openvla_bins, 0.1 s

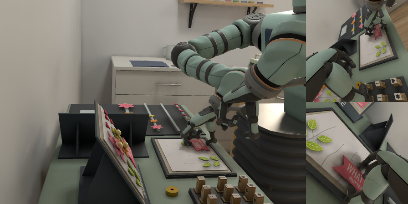R 125 122 902, -5 97 26, -99 -1 -17, 25, tips 12 12 90, 13 64 91, 5 37 60. L 158 64 633, -6 96 26, 61 24 -76, 25, tips 13 -13 91, 13 -65 92, 6 -36 63. Base. Camera 1152, 5 -96 -26

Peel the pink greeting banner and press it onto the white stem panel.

128 129 128 128 128 128 89 128 128 128 128 128 128 128 128 128 128 128 128 128 128 128 81 128 128 128 128 128 128 128 128 128 128 128 128
